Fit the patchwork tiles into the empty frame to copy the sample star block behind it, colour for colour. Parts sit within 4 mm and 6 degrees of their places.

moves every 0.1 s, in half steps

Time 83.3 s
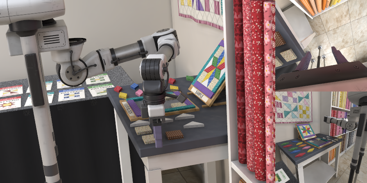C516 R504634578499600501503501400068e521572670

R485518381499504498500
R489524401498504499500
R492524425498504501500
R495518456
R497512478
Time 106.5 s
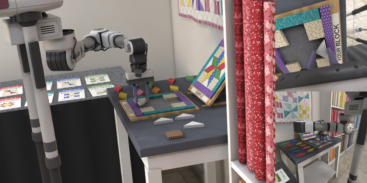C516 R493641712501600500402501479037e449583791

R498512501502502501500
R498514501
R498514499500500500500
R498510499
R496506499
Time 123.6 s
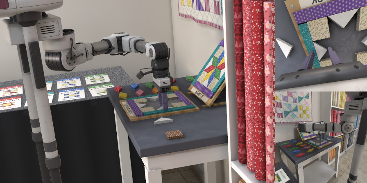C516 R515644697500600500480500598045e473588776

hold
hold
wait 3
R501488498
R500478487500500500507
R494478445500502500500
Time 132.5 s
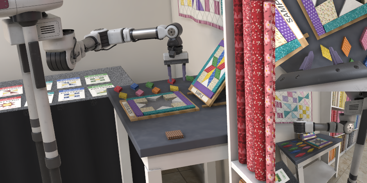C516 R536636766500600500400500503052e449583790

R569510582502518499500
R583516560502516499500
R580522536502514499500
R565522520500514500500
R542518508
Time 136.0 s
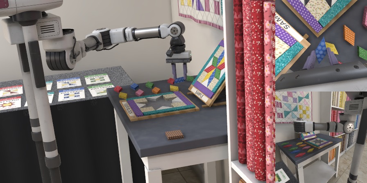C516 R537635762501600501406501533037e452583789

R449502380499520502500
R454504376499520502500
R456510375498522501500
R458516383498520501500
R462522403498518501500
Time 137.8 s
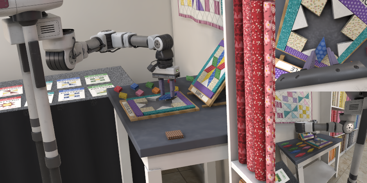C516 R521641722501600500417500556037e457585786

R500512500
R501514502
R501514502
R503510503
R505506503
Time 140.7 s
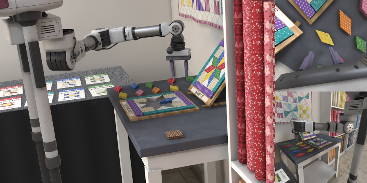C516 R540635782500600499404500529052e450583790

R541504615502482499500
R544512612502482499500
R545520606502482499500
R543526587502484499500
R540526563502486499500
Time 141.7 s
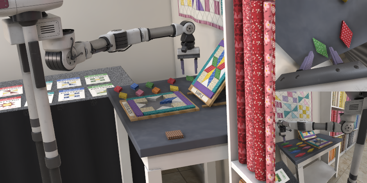C516 R554642812500600500400500510052e470585778

hold
hold
R500514500
R500526500499500498500
R500528500
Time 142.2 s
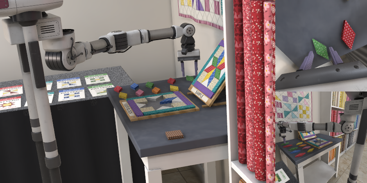C516 R554645812500600500400500510052e470586779

R500520500
R502510499
R502504499
hold
R500500500500500500482
hold
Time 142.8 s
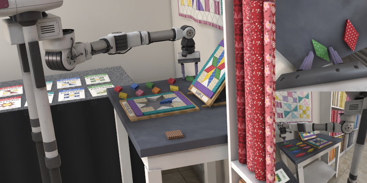C516 R554647812501600500401501510052e470587779

hold
hold
hold
hold
R499478498500500500496
R498458492
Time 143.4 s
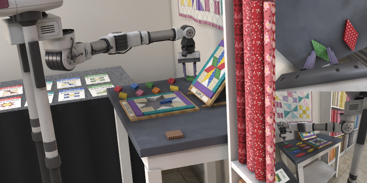C516 R554646812501600500401501510037e470587779

R488448474500502500500
R475452451500506500500
R460464422500510500500
R451476402500514500500
R446488391499518502500e442506530
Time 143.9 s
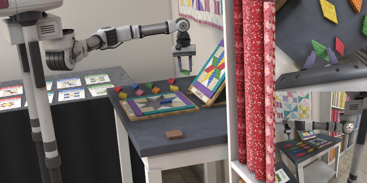C516 R546635796501600501401501517037e456581787

R445496389499518502500e453512523
R445502389498518501500e460508519
R445500389498518501500
R445500389498518501500
R445504389499518502500
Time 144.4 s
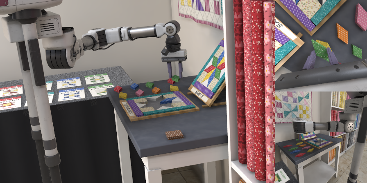C516 R532634767501600501406501533037e446583792

R445502389499518502500
R445504389498518501500
R448512390498518501500
R450520396498518501500
R459524412498516501500
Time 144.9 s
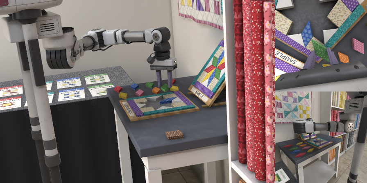C516 R518637738501600501412500548037e446584792

R467524433498514501500
R479520458
R492512480500504500500
R498506494
R499502498
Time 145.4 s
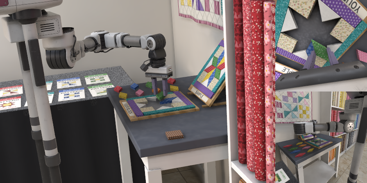C516 R513641728501600500416500554037e449586791

hold
hold
hold
R498506501500502500500
R498512501
R498514501499502502500
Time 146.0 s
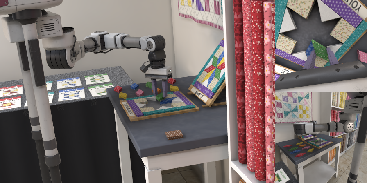C516 R513642728501600500417500555037e448586791

R501514502
R501510504500500500500
R503506503
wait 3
R500500500500500500510
R500500500500500500508
hold
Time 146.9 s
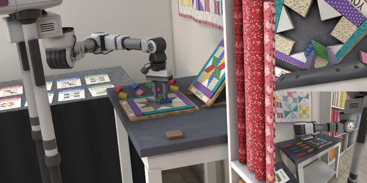C516 R513644728500600500417500555037e448588791

hold
hold
hold
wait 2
R499484502
R494470506500500500507
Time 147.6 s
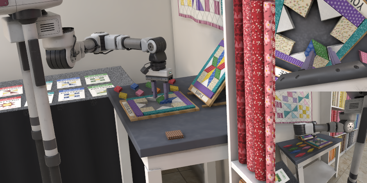C516 R513643728500600500417500555045e448587791

R482464522500498500500
R465468544500496500500
R448474568500492500500
R432484585500490500500
R426492594500488500500
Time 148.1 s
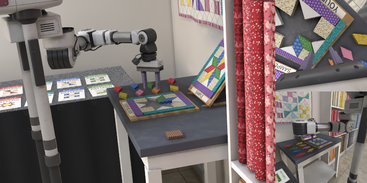C516 R502636742501600500414501551052e430583796

R425498596500488500500e371508510
R425500596501486502500e375510500
R425500596501486502500e380510490
R425500596501488502500
R425504596500488500500
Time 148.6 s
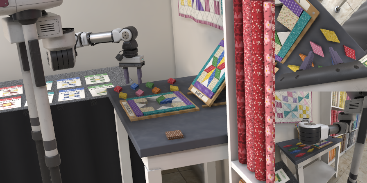C516 R482635768500600500408500540052e396585795

R426512594500486500500
R431518590502486501500
R441522574502488501500
R455522558500490500500
R473518535500494500500
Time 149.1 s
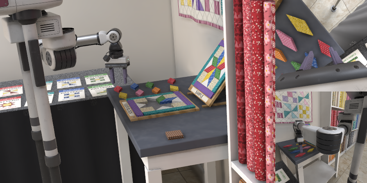C516 R465640789501600500404501530052e375588787

R489512518
R497504505
hold
hold
R500500500
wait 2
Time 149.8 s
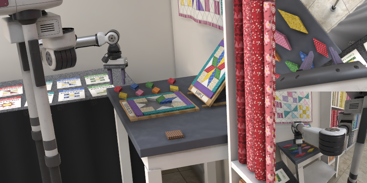C516 R463641792500600500404500529052e373588787

R498514501
R498528501
R500528500
R500520500
R500512500
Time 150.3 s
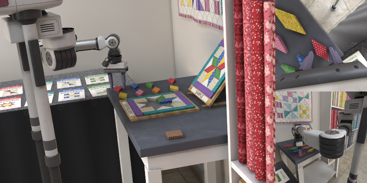C516 R463647792500600500404500529052e373591786

hold
hold
R500498500500498500482
hold
R500500500500500500500
hold
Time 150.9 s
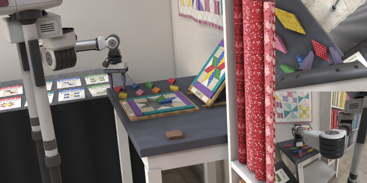C516 R463647792500600500404500528052e373591786

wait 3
R500500500500500500496
hold
hold
R501480498
R505460494e503486503
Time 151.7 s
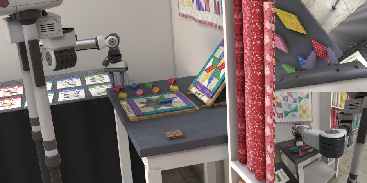C516 R463644791500600500404500528037e373590786

R514450477500498500500e513484509
R528454454500494500500
R545466428500488500500
R556478410500482500500
R560490402500480500500
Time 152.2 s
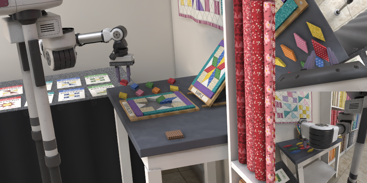C516 R474635774500600501402500518037e384585791

R560496402500478500500
R560500400498478501500e601496524
R562500400498478499500e610500519
R562502400499478498500e617500513
R560504400499478498500
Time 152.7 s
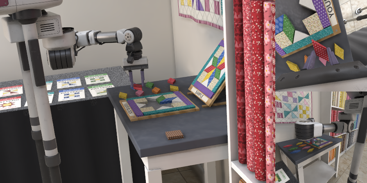C516 R490635748500600501400500498037e412583797

R560510402500480500500
R558518407500480500500
R548522423499480498500
R536522441498484499500
R523516464498490499500
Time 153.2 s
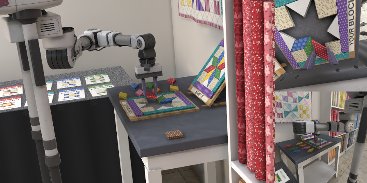C516 R503640727500600500402500482037e441583793

R511510482500494500500
hold
hold
R500500500
R500500500
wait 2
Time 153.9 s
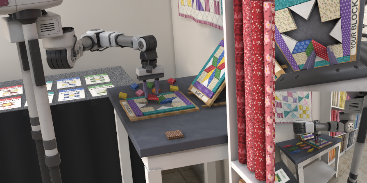C516 R504641726500600501402500480037e444584792

R500506500
R500512500
R500514500499500498500
R500514500
R501510502
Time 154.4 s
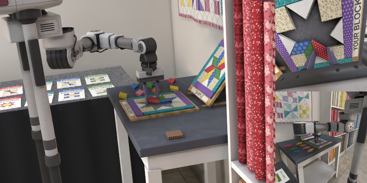C516 R504644726501600500402501480037e443585793

R501506504
hold
R498502501
hold
R500500500
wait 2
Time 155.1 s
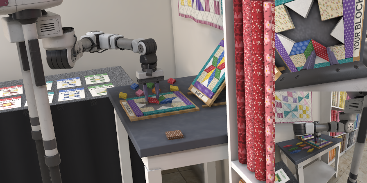C516 R504645726501600500402501480037e443586793

R500500500500500500510
R500500500500500500508
hold
hold
hold
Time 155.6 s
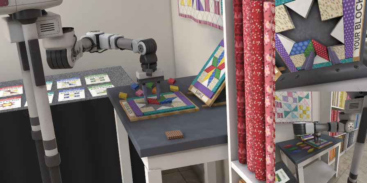C516 R504645726501600500402501480045e443586793

hold
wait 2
R498488501
R495474504500500500507
R483470520500502500500e473492508
R465472538500506500500
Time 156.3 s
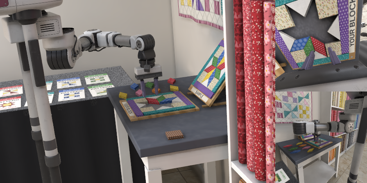C516 R501640729501600500402501481046e440584794

R447478558500510500500
R432486573501512502500
R426496579501516502500
R426500579500518500500e369514502
R428508578500516500500
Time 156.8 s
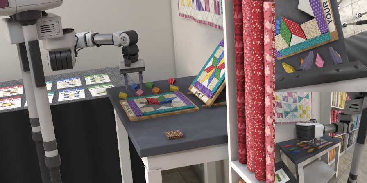C516 R483637749501600500400501495052e410584797

R431514575501516502500
R442516564501514502500
R454518549501512502500
R474514531501508502500
R488508514500506500500
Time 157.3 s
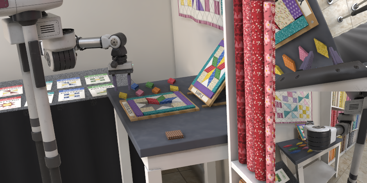C516 R471641762500600500400500505052e386587792

hold
R498502501
hold
hold
hold
R500514500
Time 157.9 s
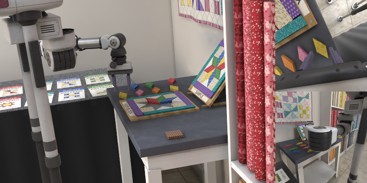C516 R470642762501600500400501506052e385588792

R501526502501498502500
R500528500
R500520500
R498510501
hold
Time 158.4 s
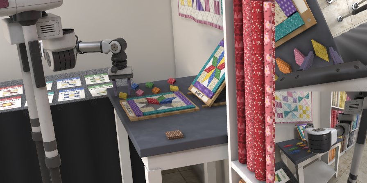C516 R470647762500600500400500505052e385590792

R500500500
R500500500500500500482
hold
R500500500
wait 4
R500500500500500500496
hold
hold
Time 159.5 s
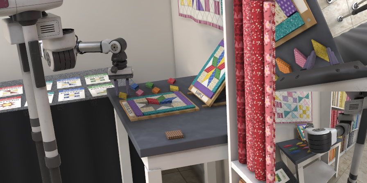C516 R470647762500600500400500505037e385590792

R502482499
R505464494
R516456476500492500500
R530458453500480500500
R545468428500460500500e591486525
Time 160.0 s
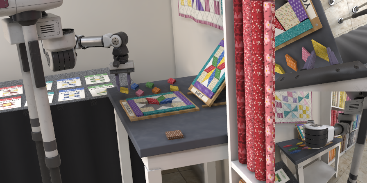C516 R474639757500600501400500498037e392585794

R556480410500446500500
R562492402499438498500
R562500402499432498500
R560508402499430498500
R559514405499432498500
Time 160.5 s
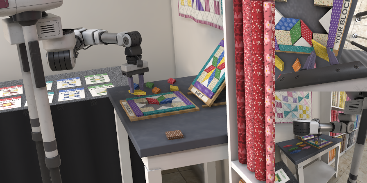C516 R490637732500600501417501445037e427581796

R550518422498440499500
R538518440498450499500
R523514466500464500500
R512508484500480500500
R503504495
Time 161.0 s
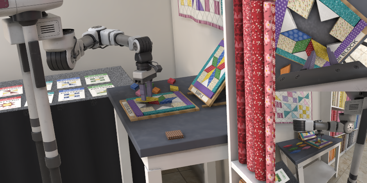C516 R498641718500600500445500417037e446580791

hold
R500500500
hold
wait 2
R500506500
R500512500
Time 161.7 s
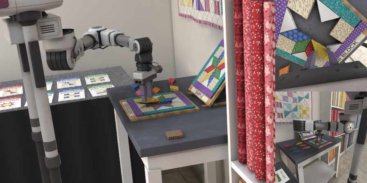C516 R498642718500600500445500417037e447581791

R500514500
R501512502
R499510502e498512501
R497506503
R498504501
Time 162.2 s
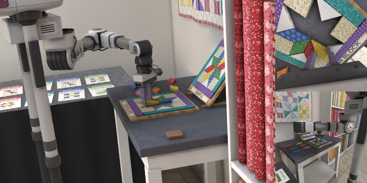C516 R498644718500600500445500417037e446583792

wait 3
R500498500500500500510
R500500500500500500508
hold
R500500500
hold
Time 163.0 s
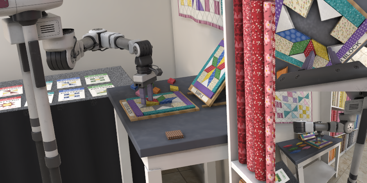C516 R498644718500600500445500417045e446583792

hold
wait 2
R499486502
R498470507500500500507
R494464529500502500500
R490468555500508500500
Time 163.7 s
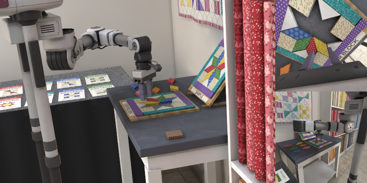C516 R498639721500600500444500417048e443581793

R484476584500514500500
R482484606500520500500
R479492617500524500500e393512514
R478498620500526500500
R478500620502526499500
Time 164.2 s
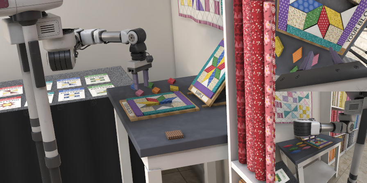C516 R493636749500600500430500428052e416582797

R479500617502526499500
R479502617501526502500
R480506619501526502500
R479512617502528499500
R479518611502526499500
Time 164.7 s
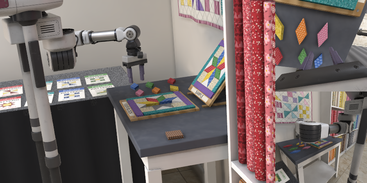C516 R487637780500600500415500447052e398583795

R482522593500524500500e474516495
R489522572500520500500
R494518544502512499500
R498510520502506499500
R498504507
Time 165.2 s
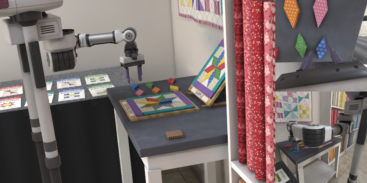C516 R484642797500600500408500461052e393586794

hold
hold
hold
hold
R500514500
R499526498501502502500
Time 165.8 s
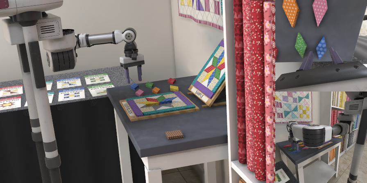C516 R483643797501600500408501461052e393587794

R499526498
R500518500
R500510500
hold
hold
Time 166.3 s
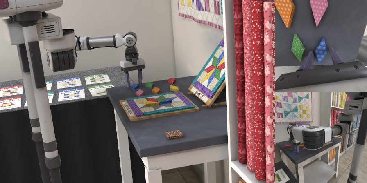C516 R483647797500600501408500461052e393588794

R500500500500500500482
hold
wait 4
R500500500500500500496
hold
hold
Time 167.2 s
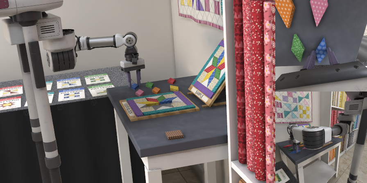C516 R483647797500600501408500461037e393588794

R501480498
R502458493
R506448473500504500500
R509450447500512500500
R515464418500522500500e525488505
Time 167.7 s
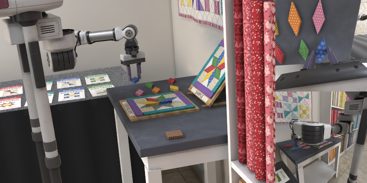C516 R485636789500600501406500467037e395583795

R519478398500530500500
R522490387500534500500
R522498385498536501500
R522498385498538501500
R522500385498538501500
